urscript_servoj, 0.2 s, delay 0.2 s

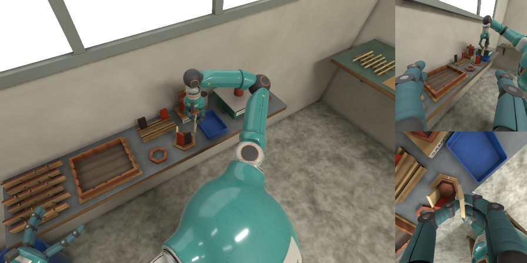R joints 127 97 -68 119 -63 105 26, 408 -300 173, -3 -2 -100, -87 -49 4, 1, tips 0 -9 144, 12 10 146, -12 10 146. L joints 34 57 50 109 -48 84 -129, 420 333 251, 34 -94 -7, -94 -34 -4, 126, tips 0 75 145, 12 -74 147, -12 -74 147. Torso joints 327. Base. Camera -31 224 937, 39 -48 -78, -78 -63 0
servoj([2.2250, 1.6884, -1.1875, 2.0709, -1.1083, 1.8331, 0.4522]) # right
rq_move(252) # right
set_thumb([0.000, -0.009, 0.144]) # right
set_index([0.012, 0.010, 0.146]) # right
set_middle([-0.012, 0.010, 0.146]) # right
servoj([0.5910, 0.9948, 0.8712, 1.9003, -0.8441, 1.4714, -2.2439]) # left
rq_move(0) # left
set_thumb([0.000, 0.075, 0.145]) # left
set_index([0.012, -0.074, 0.147]) # left
set_middle([-0.012, -0.074, 0.147]) # left
set_torso([0.327])
set_base([0.000, 0.000, 0.0000])

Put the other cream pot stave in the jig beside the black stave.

servoj([2.1641, 1.6492, -1.2893, 2.1213, -1.2080, 1.6978, 0.2893]) # right
rq_move(255) # right
set_thumb([0.000, 0.020, 0.126]) # right
set_index([0.012, -0.015, 0.133]) # right
set_middle([-0.012, -0.015, 0.133]) # right
servoj([0.5909, 0.9955, 0.8719, 1.9011, -0.8439, 1.4711, -2.2430]) # left
set_base([0.000, 0.000, -0.0001])
